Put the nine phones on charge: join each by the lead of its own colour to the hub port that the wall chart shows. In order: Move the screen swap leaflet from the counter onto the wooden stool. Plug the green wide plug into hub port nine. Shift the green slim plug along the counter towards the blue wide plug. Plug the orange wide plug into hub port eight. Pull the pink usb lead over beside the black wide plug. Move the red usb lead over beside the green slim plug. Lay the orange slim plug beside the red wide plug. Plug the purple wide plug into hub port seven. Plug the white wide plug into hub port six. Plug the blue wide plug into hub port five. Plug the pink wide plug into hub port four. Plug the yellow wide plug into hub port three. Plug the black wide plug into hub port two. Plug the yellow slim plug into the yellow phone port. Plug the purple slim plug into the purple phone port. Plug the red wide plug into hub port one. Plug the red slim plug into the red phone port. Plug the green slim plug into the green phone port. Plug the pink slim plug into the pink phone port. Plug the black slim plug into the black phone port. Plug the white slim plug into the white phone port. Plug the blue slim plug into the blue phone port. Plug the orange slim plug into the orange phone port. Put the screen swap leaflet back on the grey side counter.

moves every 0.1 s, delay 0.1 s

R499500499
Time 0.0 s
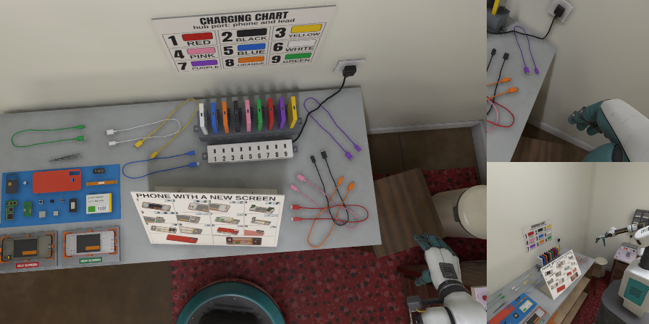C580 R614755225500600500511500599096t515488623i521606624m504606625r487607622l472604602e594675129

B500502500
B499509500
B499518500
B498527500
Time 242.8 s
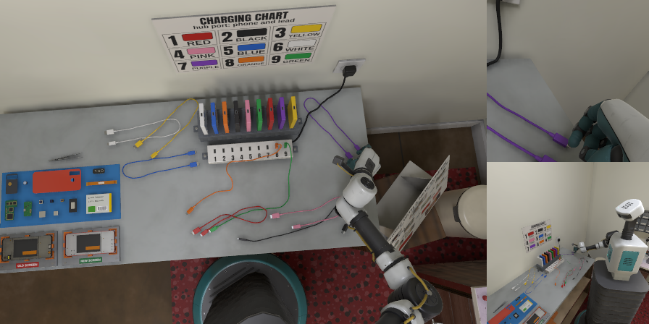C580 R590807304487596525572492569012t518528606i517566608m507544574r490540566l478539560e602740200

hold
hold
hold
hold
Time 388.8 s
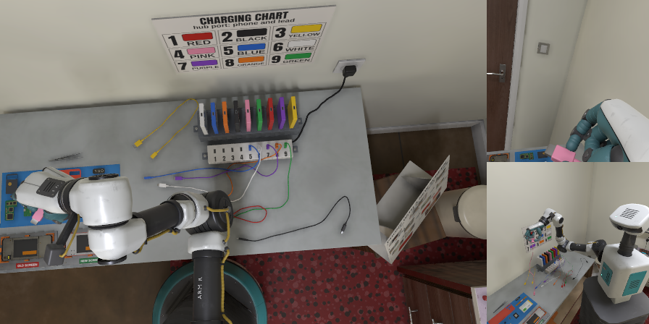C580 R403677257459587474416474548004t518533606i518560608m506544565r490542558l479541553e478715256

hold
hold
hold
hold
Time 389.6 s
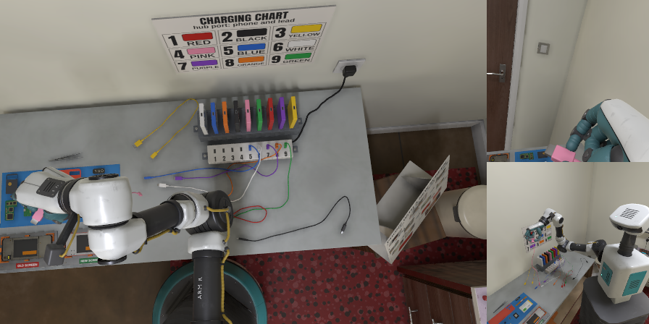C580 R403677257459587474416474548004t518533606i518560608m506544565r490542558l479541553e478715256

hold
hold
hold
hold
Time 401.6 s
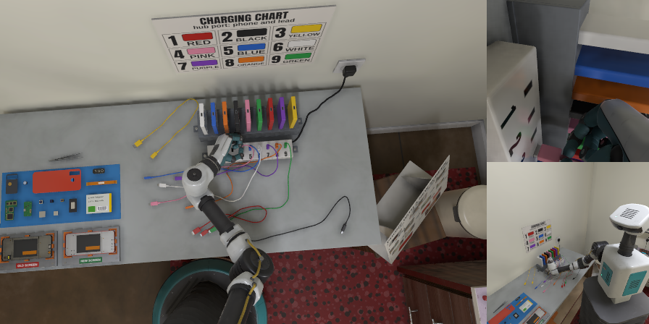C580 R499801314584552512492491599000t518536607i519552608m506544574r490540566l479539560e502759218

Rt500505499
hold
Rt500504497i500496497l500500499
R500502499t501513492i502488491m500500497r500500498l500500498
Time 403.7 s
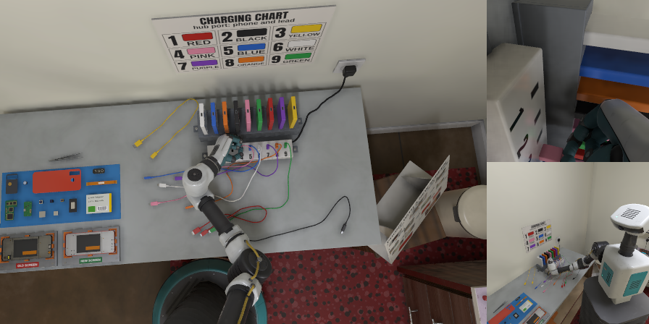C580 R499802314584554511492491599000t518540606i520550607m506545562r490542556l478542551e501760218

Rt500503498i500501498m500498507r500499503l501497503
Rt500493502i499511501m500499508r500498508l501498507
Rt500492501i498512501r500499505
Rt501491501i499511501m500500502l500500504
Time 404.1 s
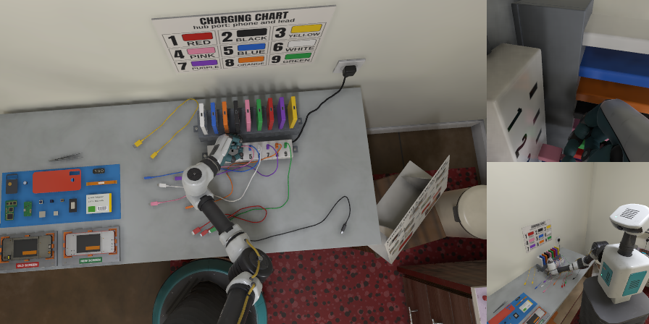C580 R499802314584554511493492599000t517539605i519554607m506543568r490541560l479539554e502760218

R500500500i499504500m500500502r500500502l500500502
Rt501496500m500500502
R499499499m500500504r500500502l500500501
R495496498t500501500i500499500m500500502r500500502
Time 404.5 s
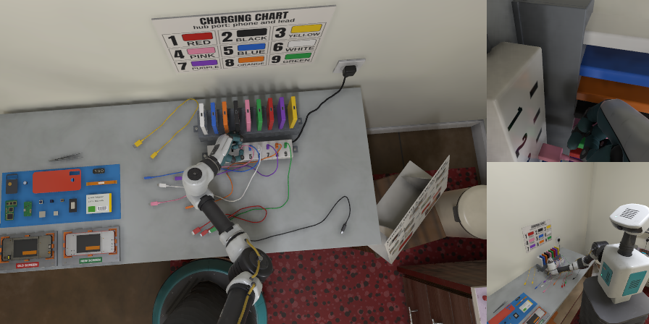C580 R499802314584553510493492599008t518530606i518563608m506544572r490540564l479539559e502760218

R490492497m500500502
R486486496t499502500
R484481494t500498500i500503500
R481477490499499501500t500497500
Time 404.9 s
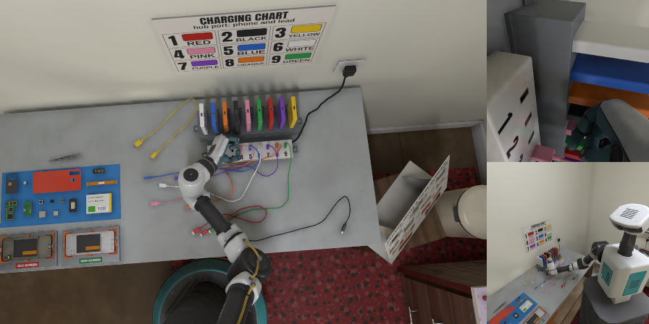C580 R495797313584553511493492599007t518531606i518562608m507543574r490540566l478539559e501760218

R476475486498498504500
R465478483494495511500
R453484483490492519500
R444489495485491525500
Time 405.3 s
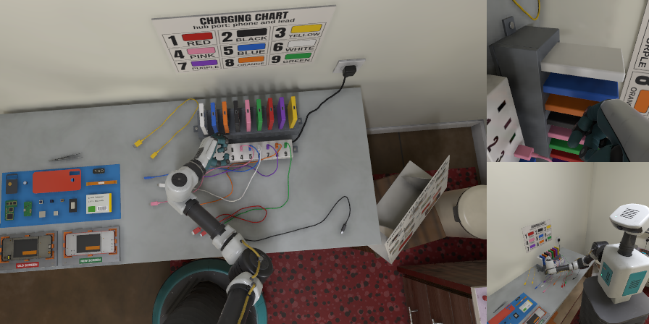C580 R485789308579560512489495599011t518528606i518565608m507544575r490540566l478539559e502760218

R440492510483491527500
R444494523481491529500
R454496529481491529500
R468496529482492526500
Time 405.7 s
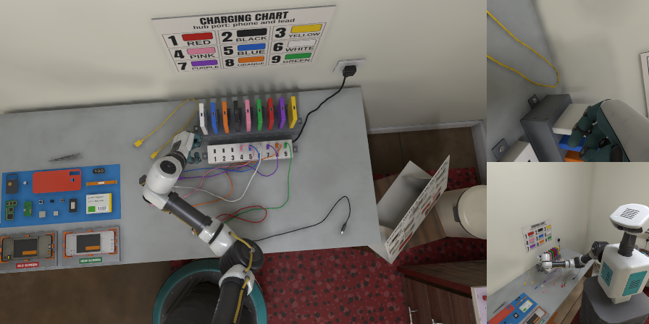C580 R458786312545589501473513595011t518528606i518565608m507544575r490540566l478539559e493753231

R478496525485493523500
R487497517490496518500
R492499511494498512500
R497500505497499506500
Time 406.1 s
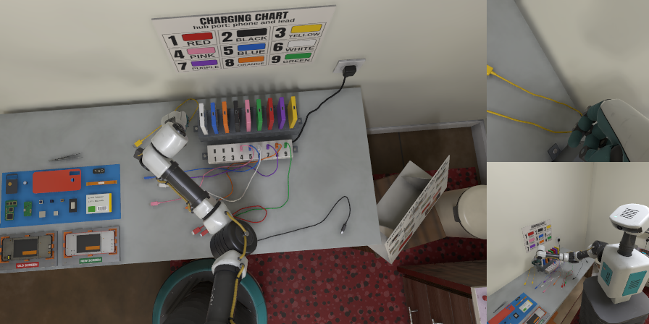C580 R448785321519597486460521589011t518528606i518565608m507544575r490540566l478539559e491746238

hold
hold
hold
hold
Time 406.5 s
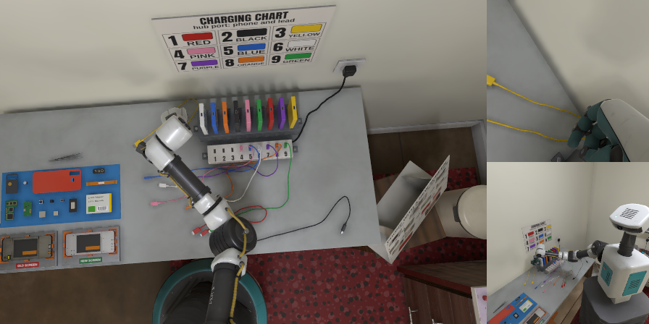C580 R448785322514598484458521588011t518528606i518565608m507544575r490540566l478539559e491744240

hold
R500501499
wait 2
B501499505
B503495519
B505491537
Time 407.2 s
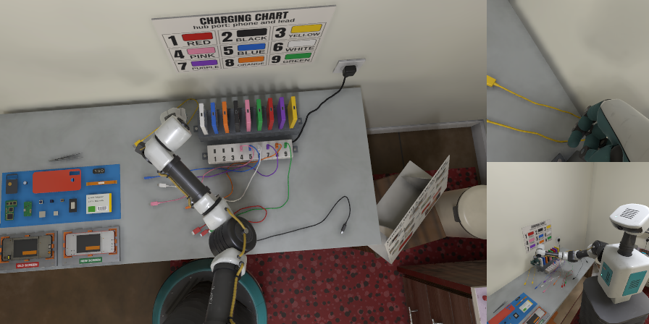C580 R446785322514598484457521588011t518528606i518565608m507544575r490540566l478539559e490744240

R499502501 B507488549
B508487552
B507489544
B505493529
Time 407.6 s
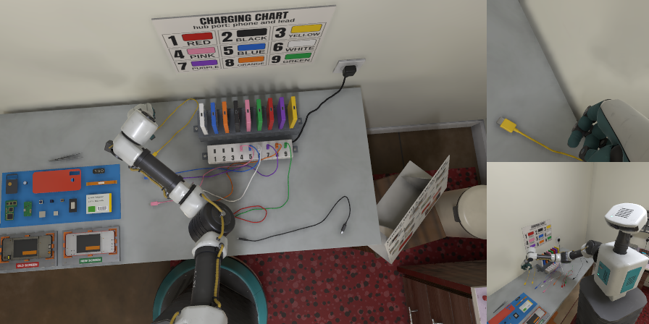C580 R420785326517598486445521581011t518528606i518565608m507544575r490540566l478539559e477744249

hold
R501499497
hold
hold
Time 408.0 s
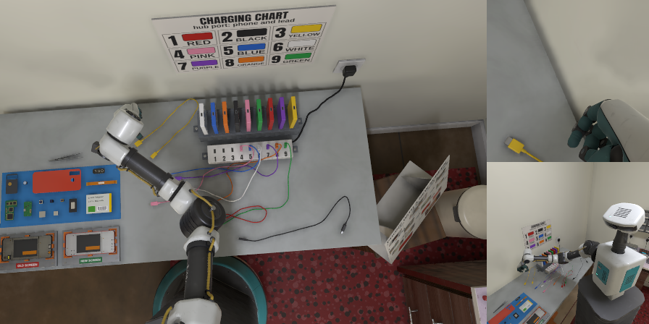C580 R413785325517598487442521579011t518528606i518565608m507544575r490540566l478539559e471744253

hold
hold
hold
R501505500499500505500
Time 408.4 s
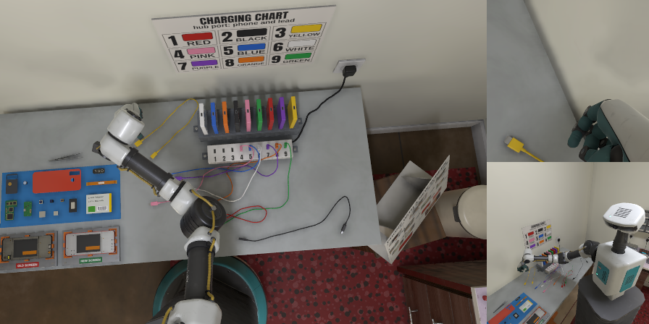C580 R414785326517598487442521579011t518528606i518565608m507544575r490540566l478539559e472744252

R502512501497500510500
R504519502494501516500
R504523502493502522500
R506527501493503527500
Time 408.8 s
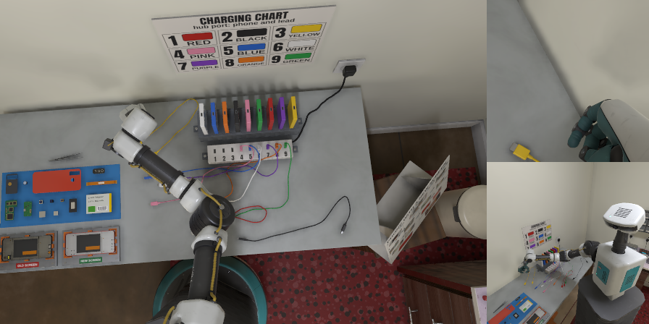C580 R414791326500598481440515578011t518528606i518565608m507544575r490540566l478539559e478743253

R506529499493504529500
R504528497495505525500
R500526495497505518500
R495522494499503510500
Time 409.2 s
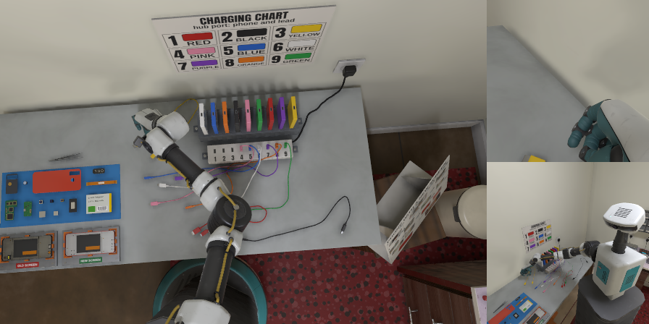C580 R414802326464590474441500581011t518528606i518565608m507544575r490540566l478539559e488741253

R493517494
R495510495
hold
hold
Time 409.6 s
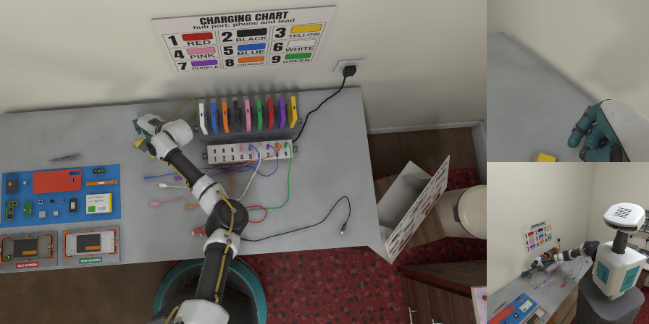C580 R412808324459587475443497582011t518528606i518565608m507544575r490540566l478539559e487744250

hold
R495509499500498500500
R490518499500496500500
R488522497500496500500
R489520496500496499500
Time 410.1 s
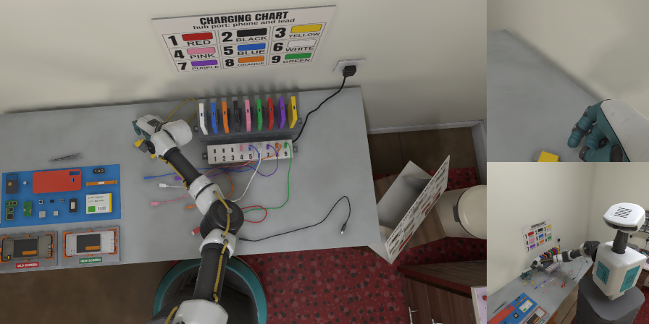C580 R410811324459587473441497580011t518528606i518565608m507544575r490540566l478539559e481746250

R492515495
R494511495500499500500
R497509497
R497507497
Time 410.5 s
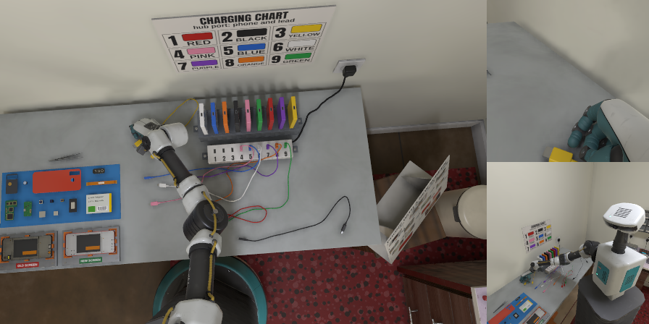C580 R407819322461587471438497578011t518528606i518565608m507544575r490540566l478539559e471747250

hold
R499504498t499500501
hold
R499504498t499504501i500495500
hold
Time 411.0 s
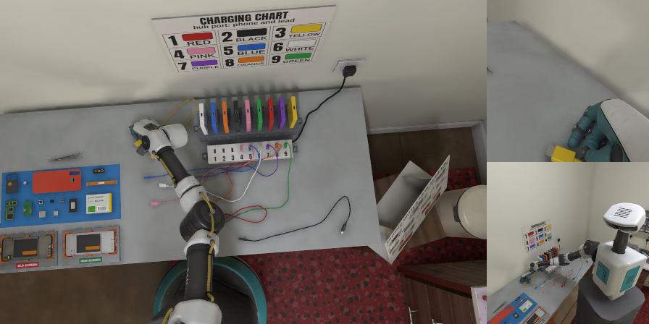C580 R406819322461587472438497578011t518529605i518565608m507544575r490540566l478539559e471747250

Rt499504501i500495500
Rt499503501i501495500
Ri501495500
Rt499500500i500498499
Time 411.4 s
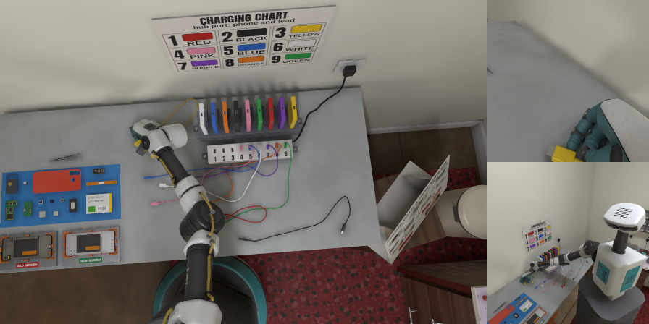C580 R406819322461587472438497578006t519531606i518560608m507544575r490540566l478539559e471747250

Rt500505497i501495496m500500497r500500498l501500498
Rt500510495i502491494r500500497
Rt500511495i502490494m500500497l501500497
Rt500511495i502488494m500500497r500500497
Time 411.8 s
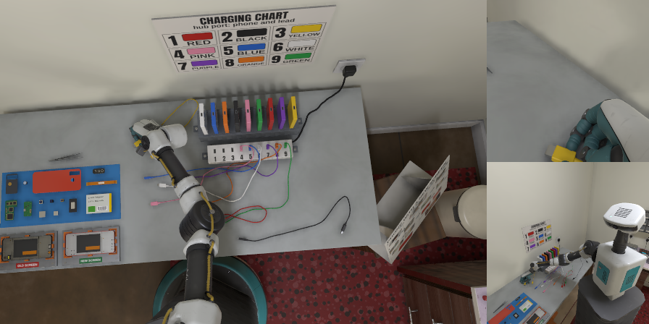C580 R406819322461587472438497578004t519533605i519560607m507544572r490540564l479539558e471747250

Rm500500497r500500497l500500498
Rm500500497l500500498
Rt499511495m500500497r500500497l500500498
hold
Rm500500497r499500497l500501498
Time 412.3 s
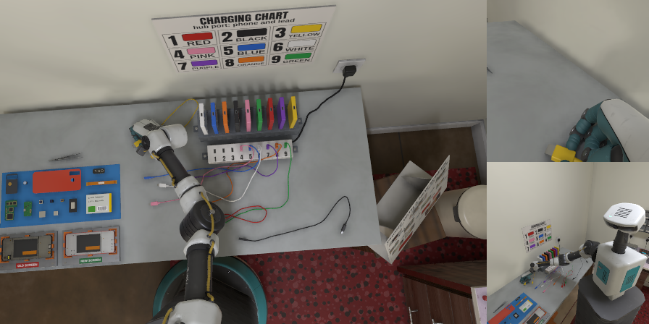C580 R406819322460587472438497578004t520533606i519560607m507544567r491540560l479539554e471747250

R500500498t499509496i501489495m500500497r499501498l500501498
R500494498t499508496i501490495m500500497
R500483499i502490495m500501498r500501499l500501498
R500472500t499504498i501493497m500501498r500501499
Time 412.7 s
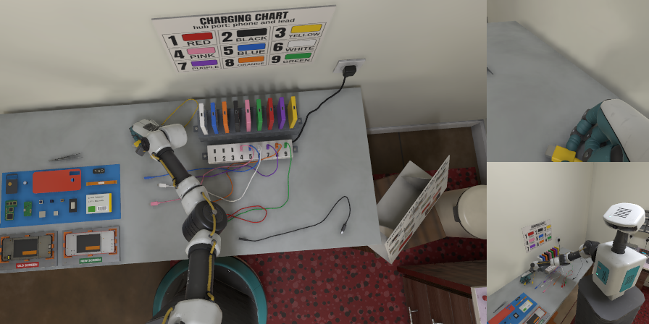C580 R406817322461587471438497578004t519533606i518560608m507544564r490541558l479540552e472747250

R496462499502499501500t499502499i501496498m500501499l500501499
R489453499504497502500m500500501r500501500
R483445499505496502500l501500501
R481440500506495501500m500500502
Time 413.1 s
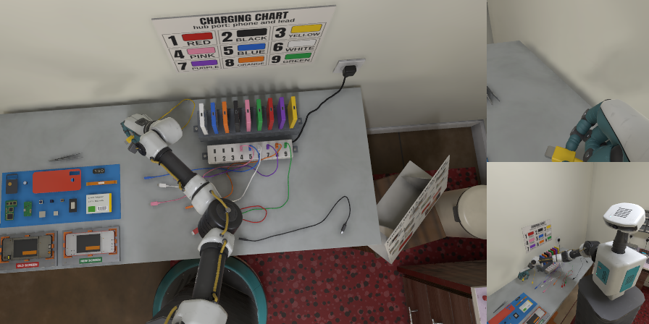C580 R403800322460588474436493576004t518533606i518560608m507545563r490542557l478541551e482745251

R482438499507496501500t500501499r500500501
R484437499507497502500l500500501
R485437498507497502500
R486435499507498501500m500499501
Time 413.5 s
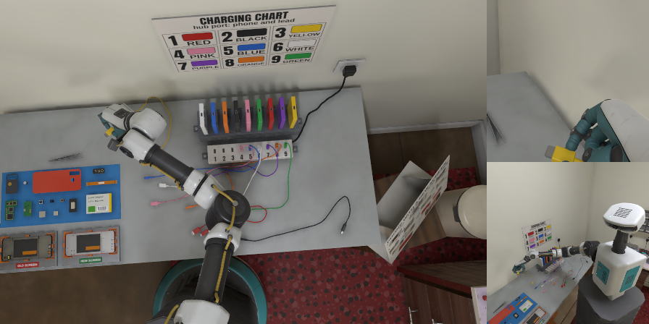C580 R396774323460590481432485572005t518533606i518560608m507545565r490542558l479541552e488737256

R486436498507498501500
R487436497508499502500
R488436494508499502500
R488435492508499503500
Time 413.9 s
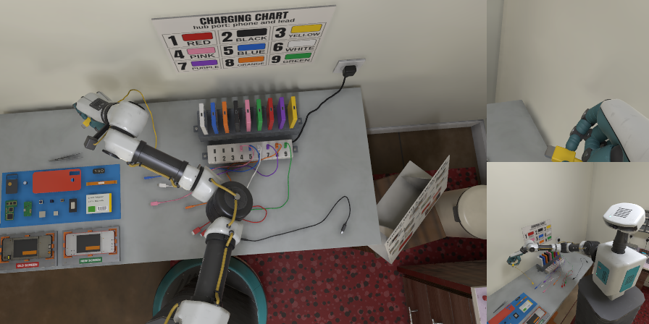C580 R390746322459590490431476568004t518533606i518560608m507544566r490542558l478541552e489728261

R488436489508500504500
R489438487509500504500
R489439484509500505500
R489438483509500506500
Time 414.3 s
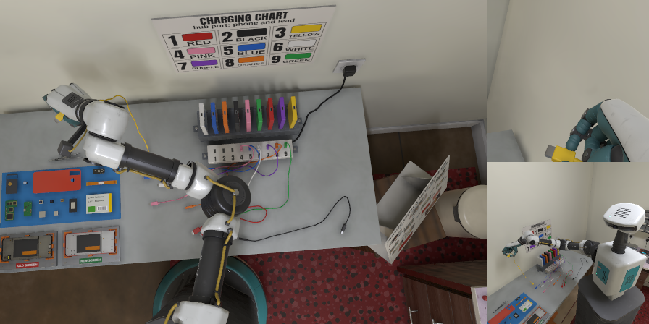C580 R386719318454589501432464564004t518533606i518560608m507544566r490542558l478541552e487721264

R489438482509500507500
R490438482510500508500
R493454482509502505500
R499482483508505499500
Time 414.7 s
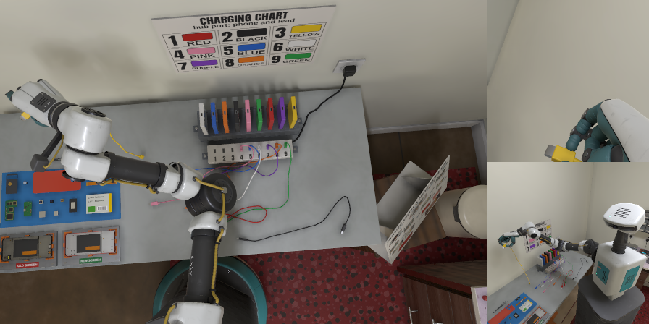C580 R381693312446583514437449558004t518533606i518560608m507544566r490542558l478541552e479720265

R507514485507510492500t500502499r500500501
R516541487505514486500
R525553489504516483500i500495498r499500500
R533554491504518481500t501503498i501494497m500501499r500501498l500500499
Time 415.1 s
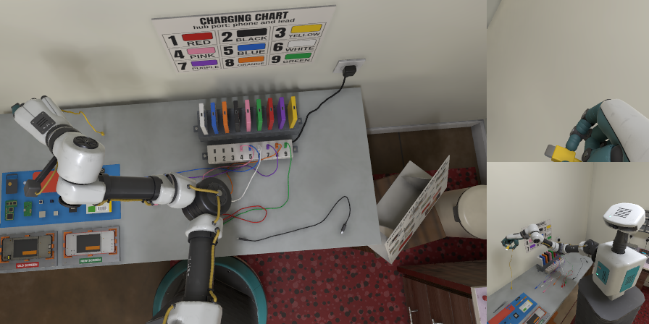C580 R386701307460587528440452564004t518533606i518560608m507544566r490542559l478541553e476726263

R540550493505519481500t500504498m500501498
R544548495504519481500t500505497i501493496r500501498
R546545496504518481500t500506497m500500498
R547544496504517482500
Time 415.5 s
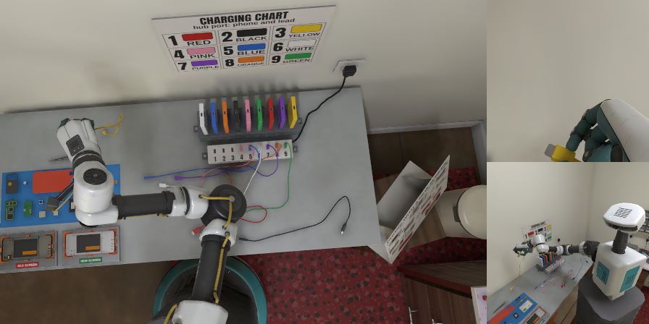C580 R404722305494591540448463577005t519533606i518559608m507545564r490543557l478541552e485732259

R548543496504517482500l500501499
R549542496503517483500
R549543496503517484500
R549542496503516484500
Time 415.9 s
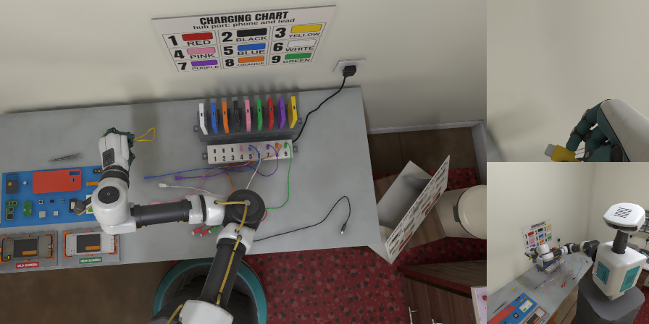C580 R426739303526587543460469586004t519533606i518559608m507545563r490543556l478542551e498732256

R550543496503515484500
R550542497503514485500
R549542498502513486500
R549544499502512487500
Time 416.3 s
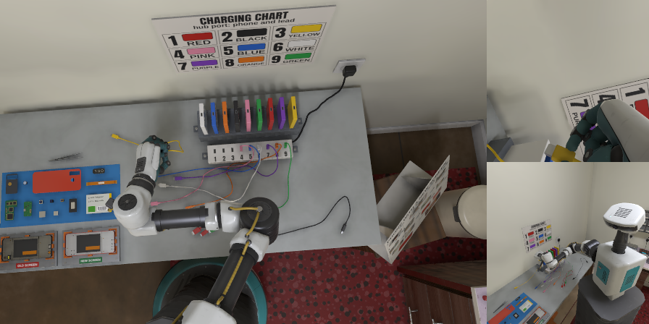C580 R448756302552576538472473592004t519533606i518559608m507545563r490543556l478542551e508732250

R549545499501511488500t500505498i501494497
R548544500501510489500t500502499i501496498
R548543502501510490500m500500501r500500501l501499501
R549543504501509491500m500500502r500499501l501499502
